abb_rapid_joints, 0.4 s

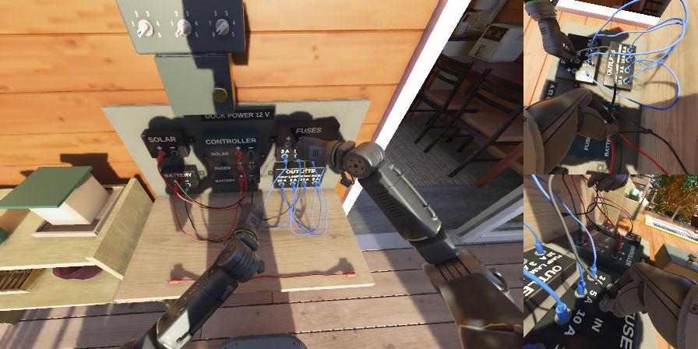R joints 32 40 -25 111 57 -46 -78, 606 -159 281, 91 0 -41, 0 100 0, 0, tips 13 34 104, 14 41 105, 5 38 53, -9 36 47, -18 35 43. L joints 6 12 -48 119 -35 -61 8, 469 16 133, 64 29 -71, -69 62 -37, 0, tips 10 -35 105, 14 -40 105, 6 -37 54, -8 -33 49, -18 -34 44. Torso joints 687. Base. Camera 134 -6 654, 70 -4 -71, -6 -100 0
T_ROB_R: MoveAbsJ [31.7,39.5,-25.2,110.7,57.0,-46.4,-78.2], vmax, fine, tool0;
T_ROB_R: g_MoveTo 0.0;
T_ROB_R: Set_thumb [12.6,34.2,103.6];
T_ROB_R: Set_index [14.2,41.4,104.7];
T_ROB_R: Set_middle [5.3,37.8,52.9];
T_ROB_R: Set_ring [-8.8,35.8,46.6];
T_ROB_R: Set_little [-18.2,35.1,42.6];
T_ROB_L: MoveAbsJ [5.8,12.5,-47.8,119.3,-34.9,-61.2,7.6], vmax, fine, tool0;
T_ROB_L: g_MoveTo 0.0;
T_ROB_L: Set_thumb [10.1,-34.6,104.6];
T_ROB_L: Set_index [14.4,-40.4,104.7];
T_ROB_L: Set_middle [5.6,-36.8,54.1];
T_ROB_L: Set_ring [-8.0,-33.5,48.9];
T_ROB_L: Set_little [-17.7,-33.8,43.8];
Set_torso [687.0];
Set_base [0.0,0.0,0.0];

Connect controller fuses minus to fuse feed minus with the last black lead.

T_ROB_R: MoveAbsJ [31.4,39.8,-24.8,111.3,57.4,-46.7,-77.5], vmax, fine, tool0;
T_ROB_R: Set_thumb [17.0,53.0,95.5];
T_ROB_R: Set_index [17.6,24.3,95.8];
T_ROB_R: Set_middle [5.3,37.3,53.0];
T_ROB_R: Set_ring [-8.6,35.7,46.7];
T_ROB_R: Set_little [-17.8,35.1,42.6];
T_ROB_L: MoveAbsJ [6.3,13.7,-47.1,121.3,-31.6,-60.8,6.8], vmax, fine, tool0;
T_ROB_L: g_MoveTo 0.3;
T_ROB_L: Set_thumb [14.2,-51.9,97.9];
T_ROB_L: Set_index [17.6,-24.4,96.6];
T_ROB_L: Set_middle [5.6,-37.8,52.5];
T_ROB_L: Set_ring [-9.0,-35.9,46.5];
T_ROB_L: Set_little [-17.7,-34.9,43.0];
Set_base [-0.1,0.0,0.0];
